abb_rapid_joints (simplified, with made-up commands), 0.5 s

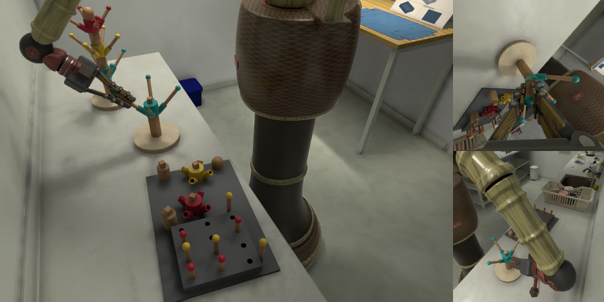R joints -6 74 14 49 6 90 -135, 579 94 166, -74 2 -67, -45 -76 47, 11. Torso joints 527. Base. Camera 385 1003 697, -11 -75 -65, -99 15 -1
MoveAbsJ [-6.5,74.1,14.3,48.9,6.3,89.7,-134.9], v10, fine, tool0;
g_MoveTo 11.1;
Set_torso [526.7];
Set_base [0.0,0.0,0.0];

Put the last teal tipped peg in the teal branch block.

MoveAbsJ [-6.4,74.0,14.2,49.6,6.2,88.9,-85.1], v10, fine, tool0;
g_MoveTo 0.3;
Set_base [0.0,0.1,0.0];
